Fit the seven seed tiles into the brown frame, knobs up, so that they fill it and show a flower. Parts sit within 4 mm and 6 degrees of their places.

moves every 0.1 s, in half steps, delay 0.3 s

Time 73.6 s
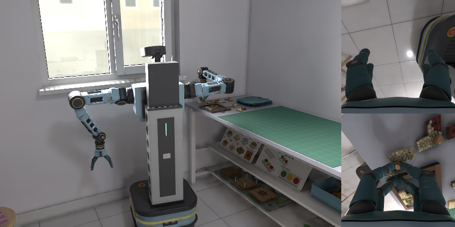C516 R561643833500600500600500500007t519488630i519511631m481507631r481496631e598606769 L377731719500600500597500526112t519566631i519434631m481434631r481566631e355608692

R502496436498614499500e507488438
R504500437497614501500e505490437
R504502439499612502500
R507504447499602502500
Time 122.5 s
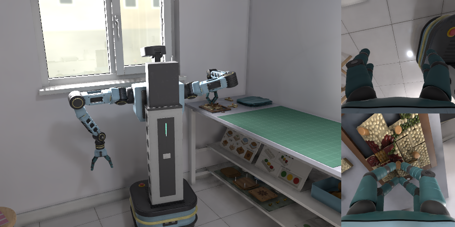C516 R577647821500600500400500502007t519489631i519512631m481507631r481496630e597592747 L377731719500600500597500526112t519566631i519434631m481434631r481566631e355608693

R500508500
R500506500
hold
hold
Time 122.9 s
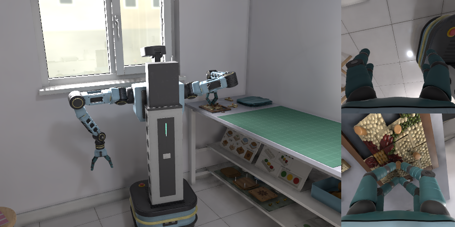C516 R577649821500600500400500502007t519489631i519512631m481507631r481496630e597592747 L377731719500600500597500526112t519566631i519434631m481434631r481566631e355608693

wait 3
R500502500
hold
hold
R500500500t500505498i500491496m500492496r500507496
R500496500t500502499i500497499m500497499r500503499
R500488500t500499500i500501500m500501500r500499500
R500480500t500497500i500503500m500503500r500497500
R500468500t500495500i500505500m500505500r500495500
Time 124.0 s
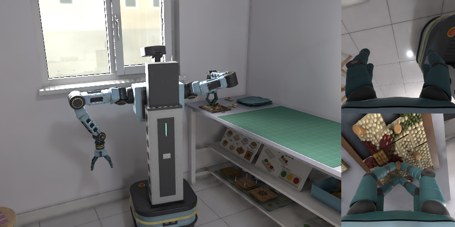C516 R577649821500600500400500502007t519489631i519512631m481507631r481495630e597592747 L377731719500600500597500526112t519566631i519434631m481434631r481566631e355608693

R502462501t500487500i500513500m500514500r500484500
R511462513502502501500t500491500i500509500m500513500r500484500
R523468525506506501500i500505500m500510500r500488500
R540478548512508499500e505514521
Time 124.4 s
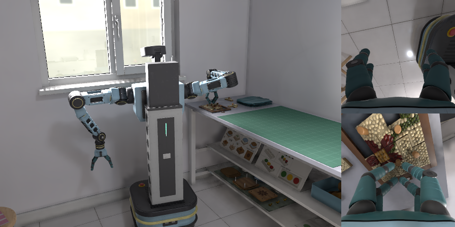C516 R577646821500600500400500502016t519484631i519516631m481511631r481491631e597591747 L377731719500600500597500526112t519566631i519434631m481434631r481566631e355608693

R558486566517512498500e506518528
R574492588522516498500
R585494600527518496500
R592496609530520495500
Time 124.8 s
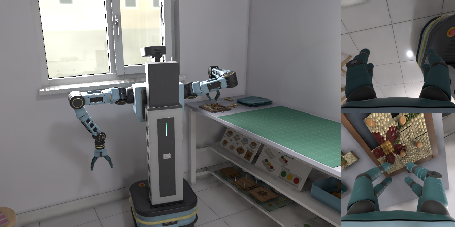C516 R581641826500600504400500505030t519477631i519523631m481523631r481477631e598592749 L377731719500600500597500526112t519566631i519434631m481434631r481566631e355608693

R595496612531520493500
R597496613531522493500
R596496615531522491500
R596498615532522490500
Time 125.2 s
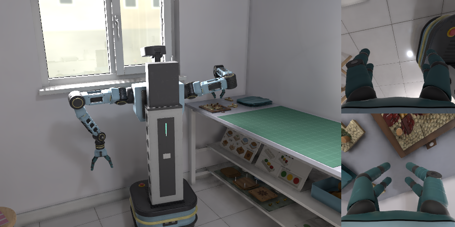C516 R594640842502599517401499514030t519477631i519523631m481523631r481477631e598596756 L377731719500600500597500526112t519566631i519434631m481434631r481566631e355608693

R595500612532522490500
R585506600528520490500
R571512584523516490500
R554518562518512491500
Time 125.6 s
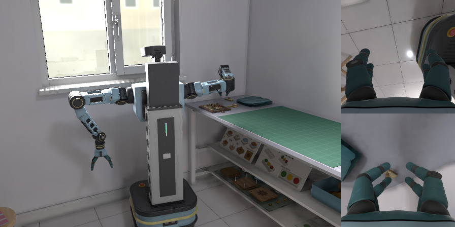C516 R609639860507595531403499525030t519477631i519523631m481523631r481477631e598602767 L377731719500600500597500526112t519566631i519434631m481434631r481566631e355608693

R536520543514508491500
R521518524510506494500
R510514512
R504510505
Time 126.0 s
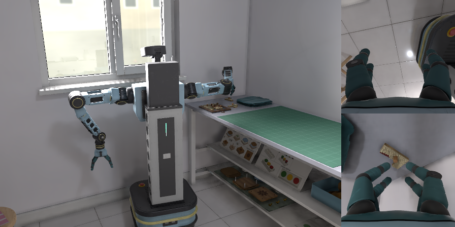C516 R620641874513590541406499533030t519477631i519523631m481523631r481477631e595610779 L377731719500600500597500526112t519566631i519434631m481434631r481566631e355608693

R502506501
R501504498
hold
hold
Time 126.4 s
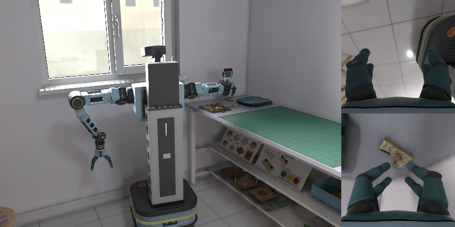C516 R622644876516589544406500535030t519477631i519523631m481523631r481477631e594611780 L377731719500600500597500526112t519566631i519434631m481434631r481566631e355608693

hold
hold
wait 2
R499496497
hold
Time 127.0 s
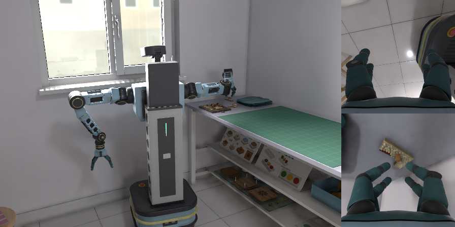C516 R623644876516588544406500535030t519477631i519523631m481523631r481477631e594611780 L377731719500600500597500526112t519566631i519434631m481434631r481566631e355608693

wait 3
R499508497t500505500i500495500m500495500r500504500
R500516496
R500522496t500505500i500495500m500495500r500504500
R499520497t500505500i500495500m500495500r500504500
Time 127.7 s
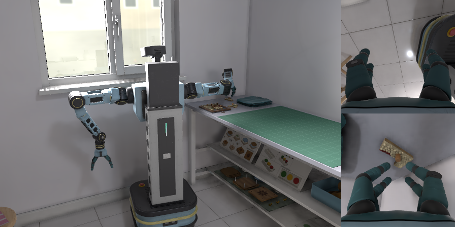C516 R622644876516588544406500535030t519477631i519523631m481523631r481477631e594611780 L377731719500600500597500526112t519566631i519434631m481434631r481566631e355608693

R499514497t500505500i500495500m500495500r500504500
R498508499t500505500i500495500m500495500r500504500
Rt500505500i500495500m500495500r500504500
Rt500505500i500495500m500495500r500504500
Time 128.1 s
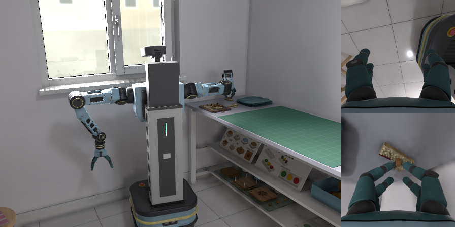C516 R622648876516588544406500535017t519484631i519517631m481517631r481482631e595611779 L377731719500600500597500526112t519566631i519434631m481434631r481566631e355608693

Rt500501500i500499500m500495500r500504500
Rt500499500m500495500r500504500
Ri500500499m500495500r500504500
R501498498m500495500r500504500
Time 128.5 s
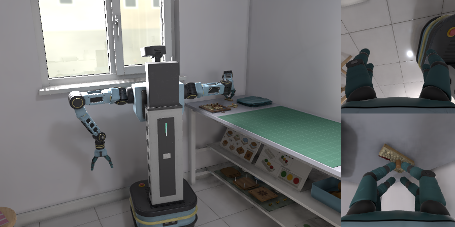C516 R622648876516588544406500535009t519488632i519513632m481511631r481486631e595611778 L377731719500600500597500526112t519566631i519434631m481434631r481566631e355608693

Rr500504500
Rr500504500
Rr500505500
Rt500504499i500496499m500495498r500504499
